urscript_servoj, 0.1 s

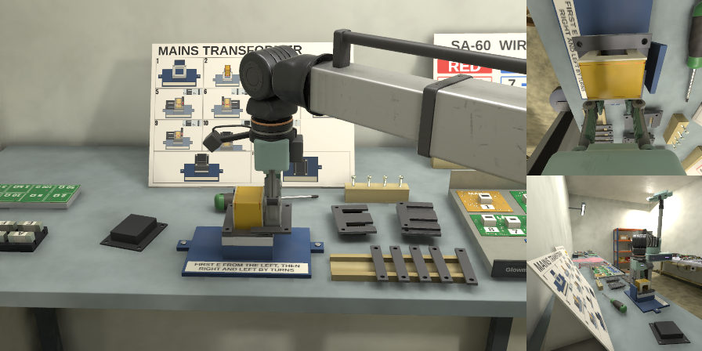R joints 44 90 155 155 0 -90 -44, 605 -532 71, 0 0 -100, 0 -100 0, 31. Torso joints 608. Base. Camera 566 285 505, 6 -91 -41, -100 -6 -2
servoj([0.7640, 1.5718, 0.155, 0.155, -0.0035, -1.5740, -0.7678])
rq_move(172)
set_torso([0.608])
set_base([0.000, 0.000, 0.0000])

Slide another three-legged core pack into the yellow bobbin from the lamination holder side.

rq_move(131)
